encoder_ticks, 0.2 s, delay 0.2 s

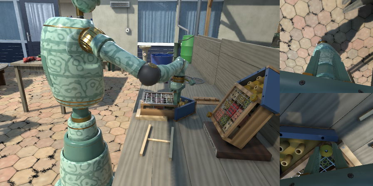R joints 49 58 -50 96 104 -111 127, 458 -378 110, 0 0 -100, -88 -47 0, 27. L joints 25 63 -24 128 117 -130 -54, 343 330 161, 0 -1 -100, 54 -84 1, 29. Torso joints 383. Base. Camera -208 -1124 514, 47 82 -34, 87 -49 1
2609,2709,1474,3136,3228,788,3493,27,2333,2770,1775,3509,3375,566,1430,29,383,0,0,2048

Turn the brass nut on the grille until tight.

2628,2718,1447,3138,3231,802,3784,38,2334,2770,1774,3509,3375,565,1430,29,383,0,0,2048
